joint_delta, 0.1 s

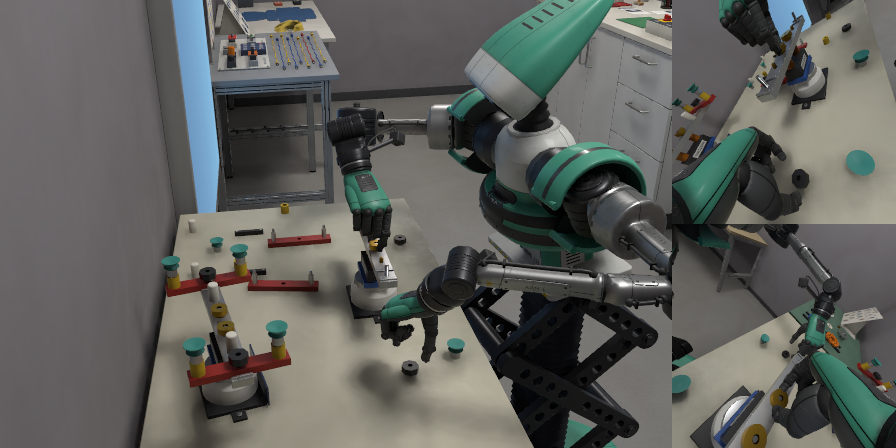R joints 96 32 -71 108 105 -72 -21, 407 46 154, 0 0 -100, -11 99 0, 10, tips 14 29 124, 15 64 125, 6 45 63, -10 43 56, -22 42 51. L joints 74 91 -65 124 109 -56 -33, 417 261 58, 0 0 -100, -50 87 0, 31, tips 15 -15 125, 15 -78 126, 6 -43 74, -10 -40 66, -21 -39 60. Torso joints 197. Base. Camera 788 1195 786, -23 -87 -44, -96 27 -3

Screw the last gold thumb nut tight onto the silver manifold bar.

R501502500502499500505490t500500500i500500500m500500500r500499500l500500500 L500500500501499500501499t500500500m500500500r500500500l500500500 B500500500
